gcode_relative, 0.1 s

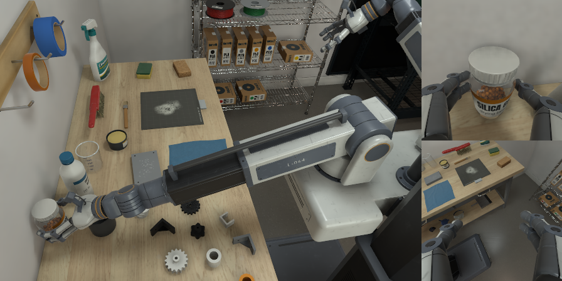R 515 28 315, 27 61 -75, 89 -45 -5, 101, tips 0 -61 146, 12 58 147, -12 58 147. L 71 958 75, 16 91 -38, 99 -17 0, 74, tips 0 46 146, 12 -44 147, -12 -44 147. Camera -424 639 817, 69 -15 -70, -18 -98 4

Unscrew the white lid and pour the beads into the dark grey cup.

T1 G91 G1 X-0.7 Y13.8 Z0.0 A0.0 B2.0 C-1.7 S86.7
T1 M100 (thumb) 0.0 1.6 -0.1
T1 M100 (index) 0.0 -2.5 -0.2
T1 M100 (middle) 0.0 -2.5 -0.2
T2 G91 G1 X0.0 Y0.0 Z0.0 A0.0 B0.0 C0.0 S67.9
T2 M100 (thumb) 0.0 -1.6 0.0
T2 M100 (index) 0.0 1.4 0.0
T2 M100 (middle) 0.0 1.4 0.0
